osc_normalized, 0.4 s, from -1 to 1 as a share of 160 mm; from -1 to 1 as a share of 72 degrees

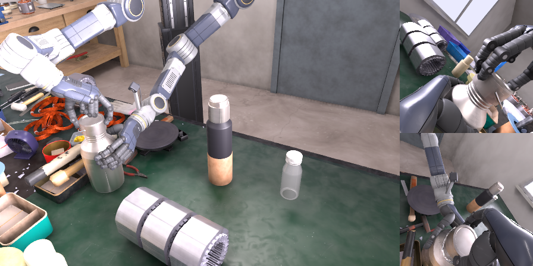R 526 -358 218, 1 2 -100, 1 100 2, 58, tips 15 9 124, 24 82 125, 6 82 125, -10 43 56, -22 42 51. L 528 -366 132, 18 -97 -19, -98 -18 0, 95, tips 16 8 123, 21 -103 125, 4 -101 125, -12 -102 121, -28 -105 101. Camera 1317 -234 646, -82 17 -55, 24 97 -5

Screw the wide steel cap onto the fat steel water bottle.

[0.001, -0.006, -0.005, 0.001, 0.001, -0.098, 0.10, 0.000, 0.000, 0.000, 0.000, 0.000, 0.000, 0.000, 0.000, 0.000, 0.000, 0.000, 0.000, 0.000, 0.000, 0.000, 0.000, 0.000, 0.000, 0.000, 0.000, 0.000, -0.66, 0.000, 0.000, 0.000, 0.000, 0.000, 0.000, 0.000, 0.000, 0.000, 0.000, 0.000, 0.000, 0.000, 0.000, 0.000]
